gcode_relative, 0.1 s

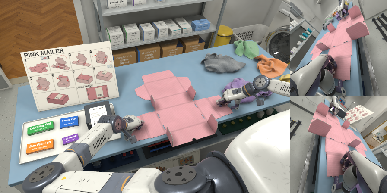R 503 -316 -2, 3 4 -100, 51 86 5, 28, tips 15 17 107, 16 76 107, 6 43 74, -10 40 66, -21 39 60. L 509 187 -3, 3 -4 -100, -49 87 -5, 27, tips 15 -17 107, 16 -75 107, 6 -44 74, -10 -41 66, -21 -39 60. Base. Camera -1 325 833, 64 -23 -74, -33 -94 1

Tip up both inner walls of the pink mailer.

T1 G91 G1 X-0.1 Y1.5 Z5.0
T2 G91 G1 X-0.1 Y-1.5 Z5.1 A0.0 B0.0 C0.0 S27.6
